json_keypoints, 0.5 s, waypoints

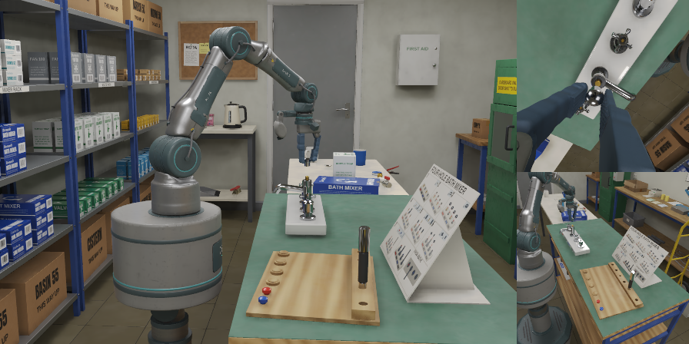R 436 386 214, 1 0 -100, -97 -25 -1, 26. Base. Camera 395 -1672 528, -6 98 -17, 100 6 0
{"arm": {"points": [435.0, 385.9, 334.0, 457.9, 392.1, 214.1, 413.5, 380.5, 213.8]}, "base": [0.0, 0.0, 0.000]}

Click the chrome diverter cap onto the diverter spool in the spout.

{"arm": {"points": [434.1, 385.0, 300.7, 444.4, 387.5, 180.8, 424.9, 382.3, 180.7]}, "base": [0.1, 0.0, 0.000]}
